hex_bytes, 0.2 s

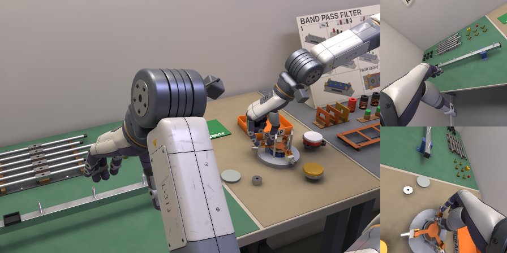R 190 615 979, 10 99 -1, -99 10 8, 8, tips 15 31 125, 15 63 126, 6 44 75, -10 40 66, -21 39 59. L -91 424 544, 0 100 0, 72 0 -70, 96, tips 15 12 123, 21 -106 124, 4 -106 125, -13 -107 122, -28 -104 102. Base. Camera 665, 0 50 86, 100 1 0

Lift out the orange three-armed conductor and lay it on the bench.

800800800800800800FFD8018258008077D9800800800800800800800800800800800800800800800800000800800800800800800800800800800800800800800800800800800
